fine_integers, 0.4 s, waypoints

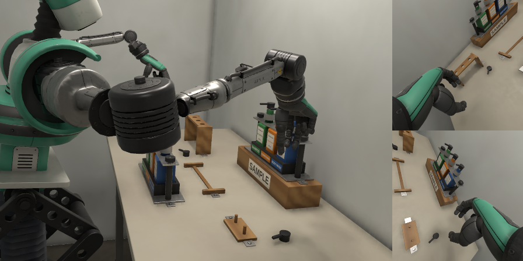R 514 -377 1031, 1 -1 -100, 89 45 0, 45, tips 15 17 124, 24 76 125, 6 77 125, -10 41 65, -22 39 60. L 508 389 1031, 0 0 -100, -91 42 0, 45, tips 15 -17 124, 24 -77 125, 6 -77 126, -10 -40 66, -22 -39 59. Base. Camera -92 -1017 1293, 48 84 -27, 88 -48 6
51378,-37734,103119,16360,26695,-52,4467,1493,1680,12413,2399,7643,12541,633,7652,12522,-991,4078,6546,-2158,3887,5965,50827,38851,103098,16918,-26431,-13,4486,1464,-1688,12438,2353,-7689,12542,595,-7659,12578,-966,-3997,6560,-2164,-3927,5897,0,0,0

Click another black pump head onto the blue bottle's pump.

51544,-38697,97699,10766,29477,-117,3104,1547,2352,12357,2339,7241,12481,632,7261,12462,-995,4076,6558,-2134,3891,5970,50800,38854,103112,16919,-26432,-12,4510,1476,-1665,12439,2350,-7695,12540,593,-7664,12574,-971,-3997,6563,-2139,-3928,5875,11,2,-1
